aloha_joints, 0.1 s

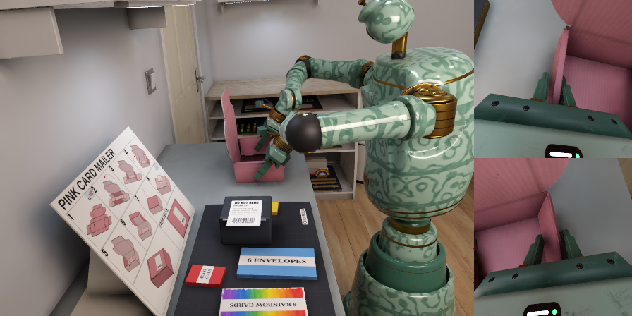R joints 105 48 -107 128 74 -88 116, 508 -188 47, 59 -1 -81, -2 -100 1, 38. L joints 99 19 -105 115 75 -100 134, 506 30 29, 63 -2 -78, -2 -100 1, 20. Torso joints 289. Base. Camera 463 1157 546, 9 -92 -37, -100 -7 -7
[1.728, 0.331, -1.825, 2.014, 1.307, -1.745, 2.340, 0.18, 1.833, 0.840, -1.876, 2.228, 1.287, -1.544, 2.019, 0.35, 0.289, 0.000, 0.000, 0.000]

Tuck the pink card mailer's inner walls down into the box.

[1.712, 0.330, -1.840, 2.010, 1.265, -1.744, 2.346, 0.18, 1.799, 0.861, -1.892, 2.259, 1.174, -1.555, 2.060, 0.25, 0.289, 0.000, 0.000, 0.000]
